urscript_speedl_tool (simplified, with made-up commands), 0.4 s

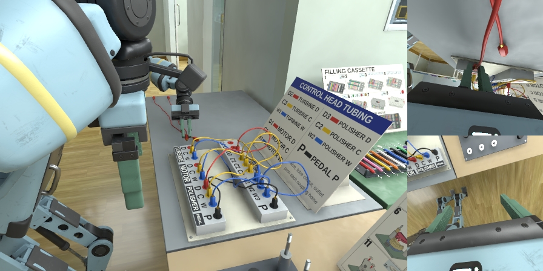R -95 213 299, 0 100 0, 22 0 -98, 110. L -65 476 909, 9 66 -74, 99 0 11, 14. Base. Camera 525, 0 47 88, 100 -1 0

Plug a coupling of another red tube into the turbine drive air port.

right: speedl(in_tool([0.000, 0.000, 0.000, 0.00, 0.00, 0.00]), a=5)
right: rq_move(0)
left: speedl(in_tool([-0.082, 0.009, -0.037, 0.60, 0.81, 0.78]), a=5)
left: rq_move(254)
set_base([0.000, 0.000, 0.000])
